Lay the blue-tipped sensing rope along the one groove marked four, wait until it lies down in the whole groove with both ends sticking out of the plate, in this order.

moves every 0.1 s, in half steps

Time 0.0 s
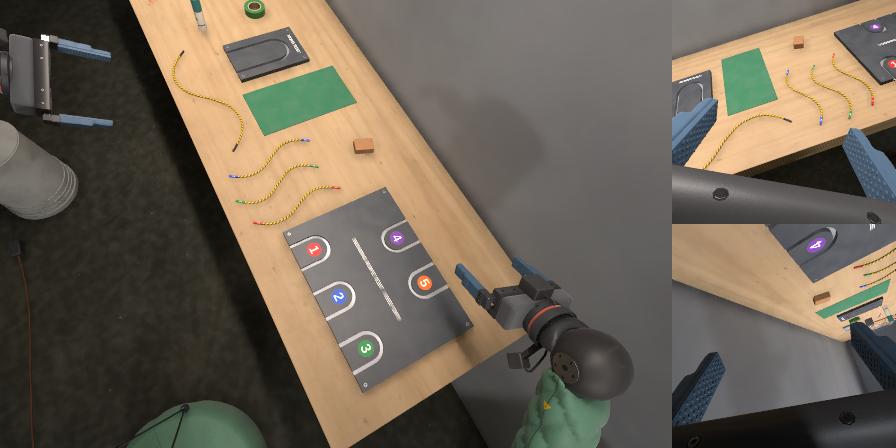C567 R586649298479560577402487483110e589704167 L415631366585547526509536407110e294689295

R498496498 L498498498
R498490498 L498492498
R498476498e501482508 L498478498e506484503
R498460498e501464508 L496460498e506468503
R498446498e501452508 L496446496e506456503
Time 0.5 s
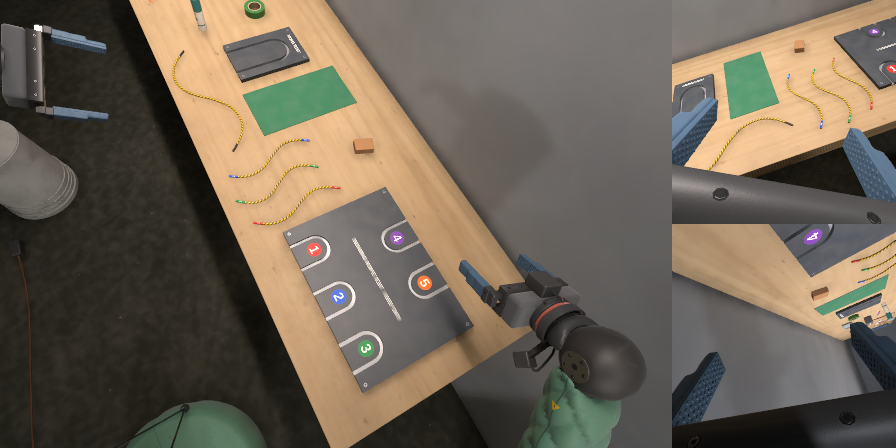C567 R586643298478560577402487483110e590700167 L415625366585547526509536407110e294685295

R496446496e503452510 L496446496e508456505
R498450498e501456508 L498452498e508458505
R498460498e499460506 L498462500e506464501
R498474500e494472503 L498476500e504472496
hold
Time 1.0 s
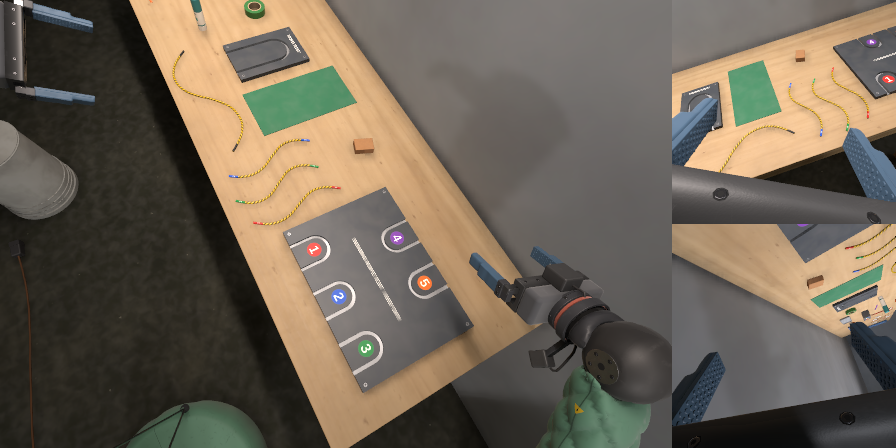C567 R586634298478560577402487483110e589689167 L415616366584547526509536407110e294674295

hold
hold
R498494498 L498494498
hold
R492496501500500498500 L498496496498498500500
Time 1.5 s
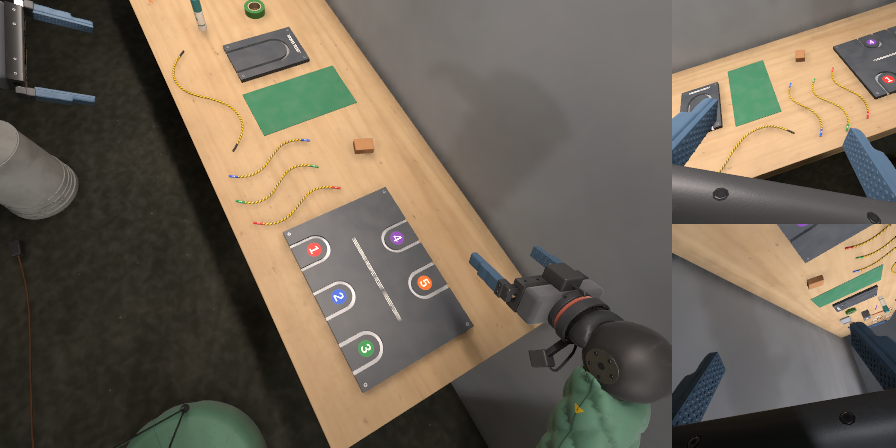C567 R586634298478560577402487483110e589689166 L415616366584547526509536407110e294674295

R485496511498498496500 L502498498490496499500
R474496524497494492500 L510500497482492500500
R463498539495492488500 L516502499474486500500
R456500546493490485500 L520502498468482501500
R454500548493490485500e505478562 L520502498466480501500
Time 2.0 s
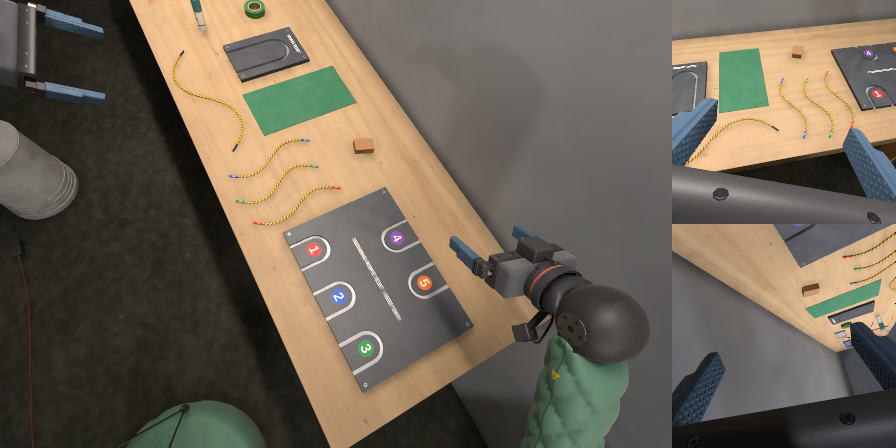C567 R578634308480565573403496477110e592684173 L419617366581552525520515403110e297672298

R454500546495490486500 L520506496468480501500
R452500546495490486500 L520504494468480501500
R454500546495490486500 L520506494468480503500
R454502548493488487500 L520508496468480503500
R452504550493488487500 L520508496468478501500
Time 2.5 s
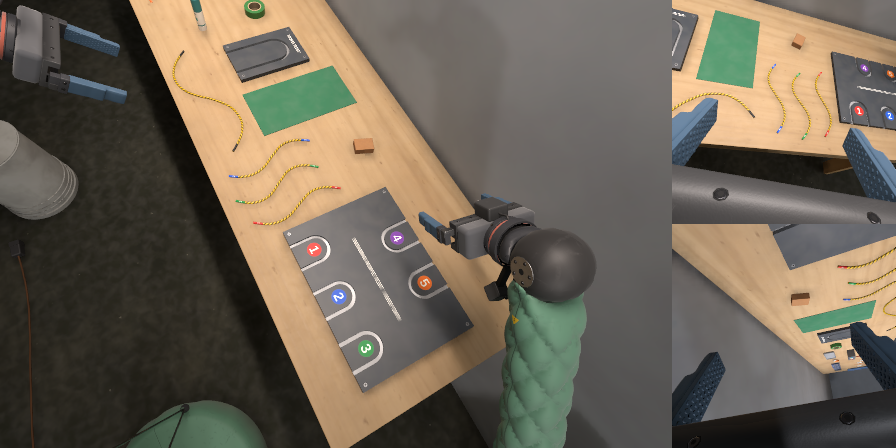C567 R567636321481572567406506467110e592679188 L425619366576561523538487408110e303669303

R454502548493488487500e484490574 L520512496470478501500e536504517
R452504546493488487492e480494574 L520510496470478503492
R454504546493488487500e480492572 L520512496470478503500
R454504546493488489486 L520512496472476502486
R454504548493488489500 L520516496472474502500
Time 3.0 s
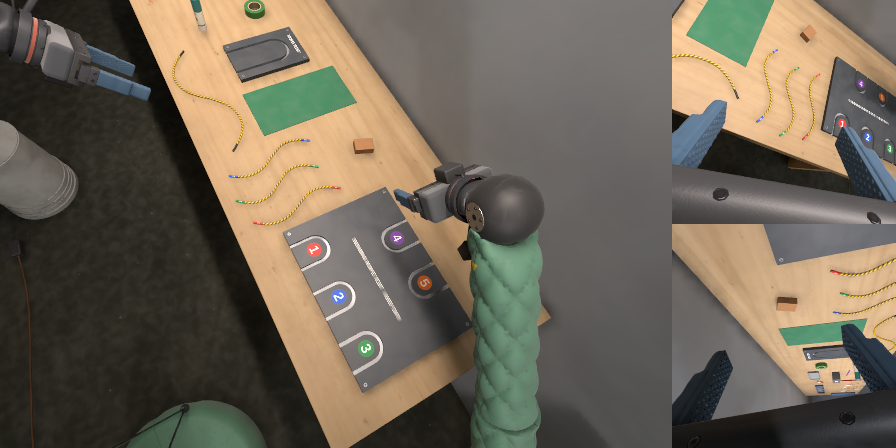C567 R555638334483578560411514456096e589675205 L431623365570568521556465425096e310668307

R454506548493488489494 L520516496472474502495
R454508546495488486500 L520516496472476502500
R456508544493488489495 L520516496472476502494
R456510544493488489500 L520518494472474504500
R458510546493488489494e466490565 L520520494472472504494
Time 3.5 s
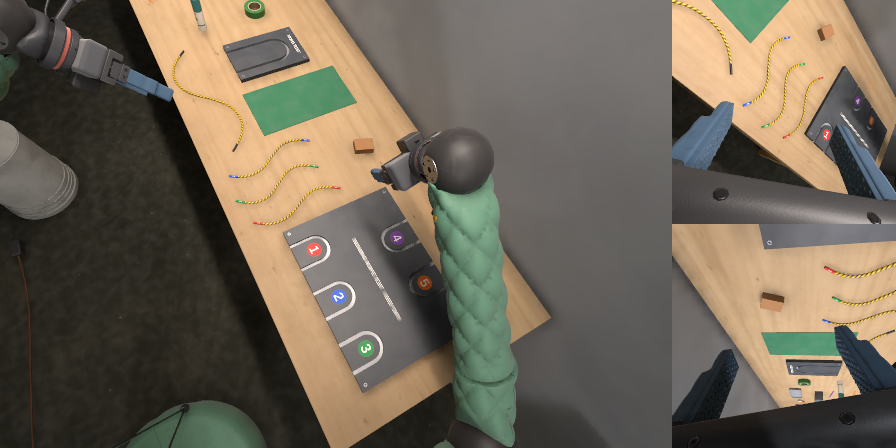C567 R544641346485583553418519447085e583671221 L436628365564574518571452448085e316668309

R458510544493486489500e465492563 L520520496474472504500
R458510542493486489494 L518522498476472504495
R459512542493486489500 L518524496474472504500
R459512542493486491495 L518522494474472504494
R461514540493488491500 L518522496476472504500
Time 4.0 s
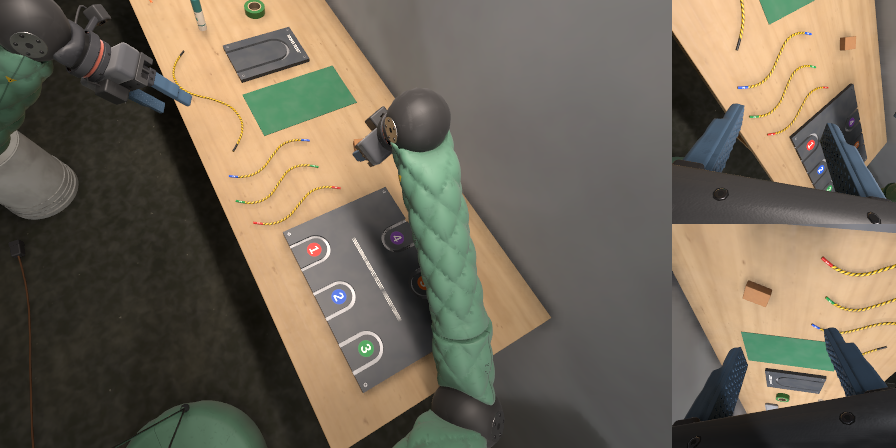C567 R533646359488589544429523434068e576667234 L442636365556581515583446485068e323669311

R459516542491486491494 L518524496478470506494
R463516539491486491500 L518526496478470506500e536514503
R463516537493486491494 L516526495478470504494e538518501
R463516535493486491500 L516528495478470504500
R465518535493486491495e458492548 L516528497478468506495e521500506
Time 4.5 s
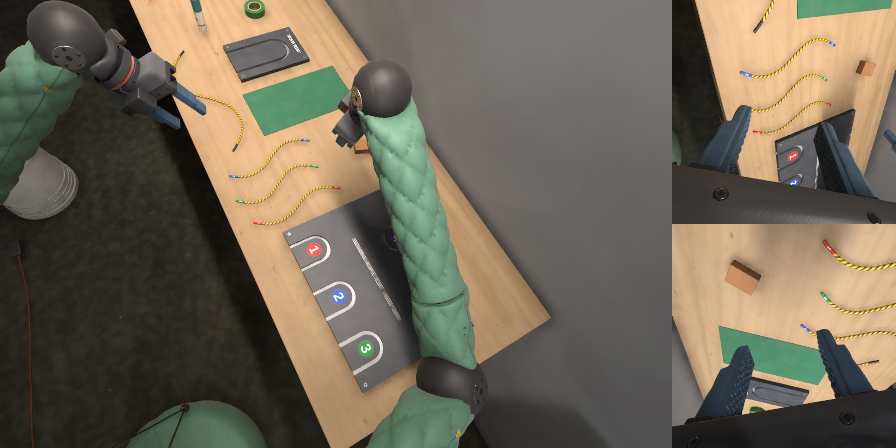C567 R523651370490593536440523424051e569662246 L447644364549586512584450519051e330672312

R467518533491486493500 L516528497480468506500e503480510
R467520533491486493494 L514530497480468506494e507486509
R469518531493486493500 L512530497480468506500e517496507
R471522531491486493494 L514534495481468508494e519498506
R472522529491486493500 L514530495483468508500e514496505
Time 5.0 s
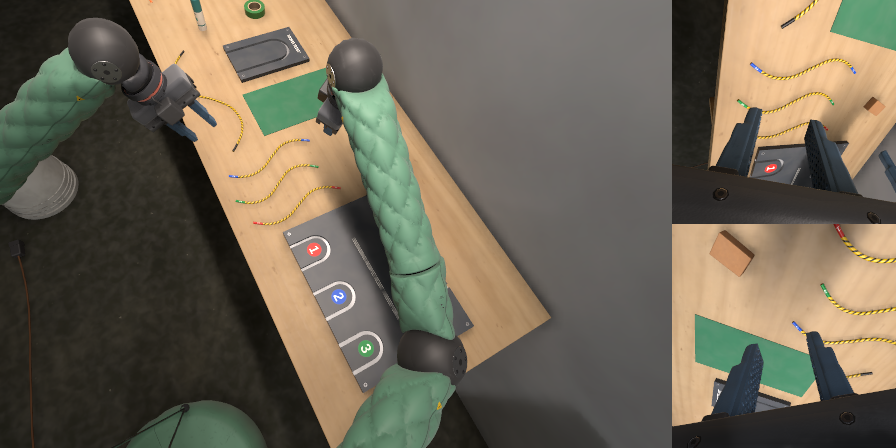C567 R515657379492596527452520415039e560659256 L451653364540591509577461551039e332669314

R472524527491484493500 L512532495483468508500e512494505
R474524526493484493500 L512532497485466507500e515492507
R476524524493486495500 L510532497485466507500e505482510
R476528522492486495500 L510536495485466507500e507486507
R480528520492484495500 L508534497485468507500e516502503
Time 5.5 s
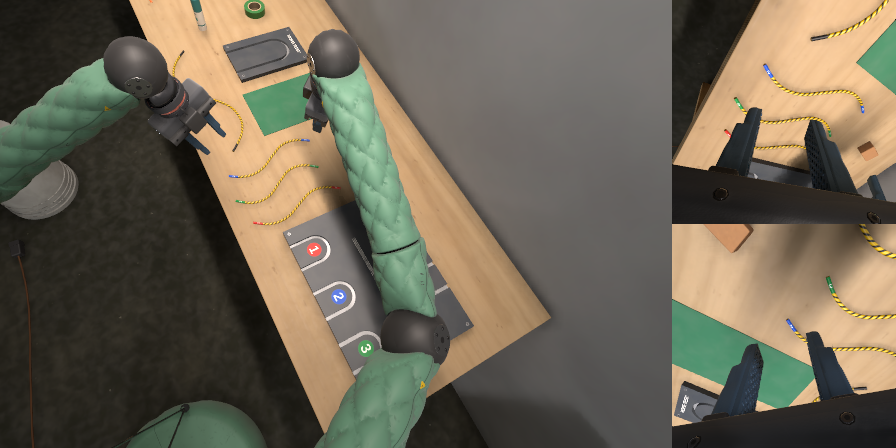C567 R508666386495598518466515407039e552656264 L454663364531595506558476577039e332666315

R479528518492484495500 L510536495487466507500
R483530518492484495500 L510536495487466507500e522506502
R483530516492486495500 L508536495487466509500e511486509
R485530511492486495500 L506536497489466509500e513486509
R487534509490484495500 L506538495489464509500
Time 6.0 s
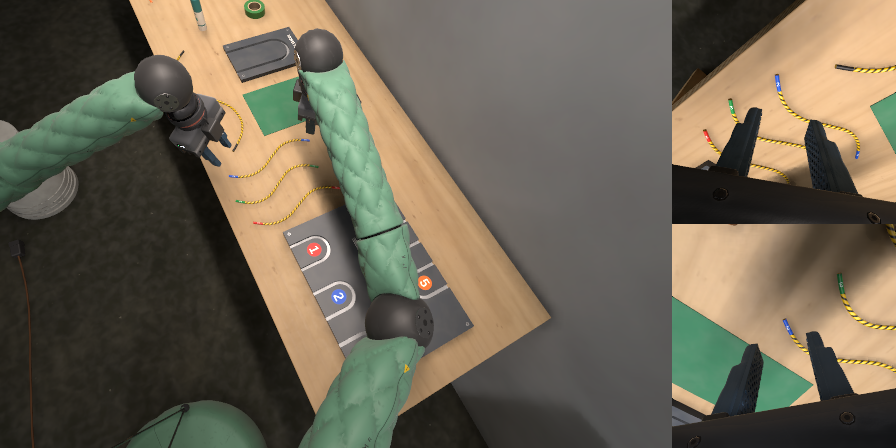C567 R504675391498600509480509402039e545654269 L456673363522597503532489594039e334665316

R489532509490484497500 L506538495489464509500
R491536507490484497500 L504540496489464509500
R495536507492486497500 L502542498491466509500
R494540503494488497500 L502544498493470509500
R496538500496490498500 L502540496495478507500
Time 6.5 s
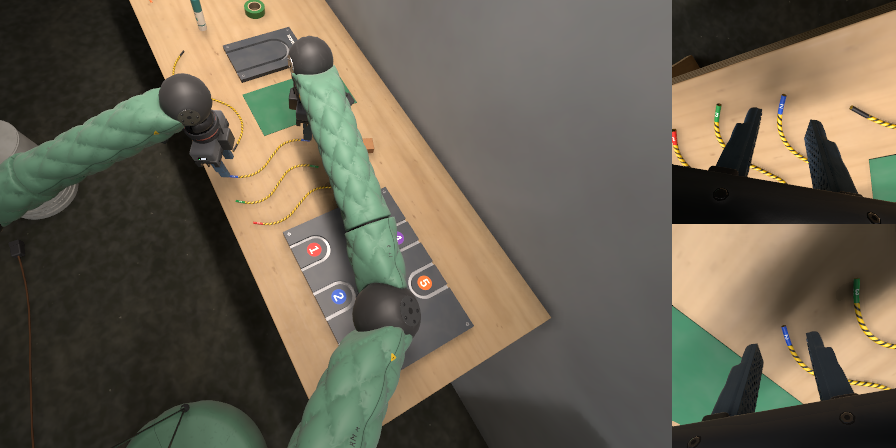C567 R502685393500600501493501400039e540653273 L456685363514599500503500600039e339670315

R498532498 L502534496
R500520498 L502520496
R500508498500500500500 L502506498
L502498498
hold
hold
